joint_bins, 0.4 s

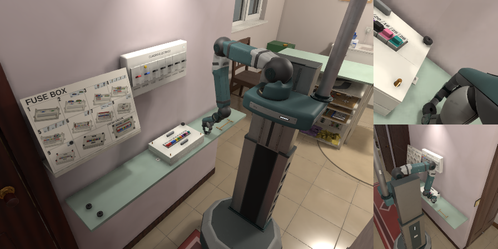R joints 103 80 117 -56 -2, -23 -382 39, -1 -2 -100, -20 -98 2, 9, tips 16 29 124, 16 62 125, 7 44 63. Torso joints 888. Base. Camera 1018 339 936, -63 -54 -56, -66 75 3

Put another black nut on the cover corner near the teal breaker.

123 118 140 125 127 0 128 128 128 128 128 128 128 128 128 128 128 128 128
